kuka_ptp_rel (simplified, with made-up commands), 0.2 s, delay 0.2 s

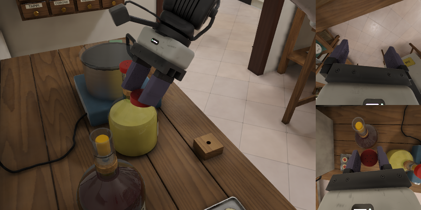R joints -37 131 29 83 -78 47 37, 642 -482 292, 60 -14 -79, -23 -97 0, 44. L joints 112 12 -83 78 -70 103 17, 520 -3 348, 0 -4 -100, -79 -61 3, 94. Torso joints 281. Camera 918 -219 555, -61 -50 -61, -63 78 0

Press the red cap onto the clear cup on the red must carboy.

R: PTP_REL {A1 -4.79, A2 2.43, A3 2.48, A4 -7.05, A5 3.43, A6 -0.23, A7 -4.48}
R: GRIP(31.0)
L: PTP_REL {A1 -0.02, A2 -0.02, A3 0.01, A4 0.08, A5 0.03, A6 -0.05, A7 0.10}
